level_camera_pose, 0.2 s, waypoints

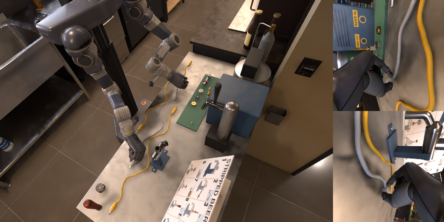R -239 879 312, -34 72 -61, 89 4 -46, 4, tips 15 33 124, 16 59 125, 6 44 72, -10 40 63, -21 39 57. L 26 877 782, 50 75 43, -63 -4 78, 2, tips 8 -34 123, 18 -58 125, 6 -44 70, -10 -40 63, -21 -40 56. Base. Camera 893, -8 83 56, 100 9 0
R440720328466572439589504454004t500500500i500500500m500500500r500500500l500500500 L506719445550575543437496578002t500500500i500500500m500500500r500500500l500500500 B500500500

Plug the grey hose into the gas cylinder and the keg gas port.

R440720328466572439589504454000t504532485i506470484m500500498r500500498l500500498 L507719445549575543437496578000t514469486i503529485m500500497r500500497l500500498
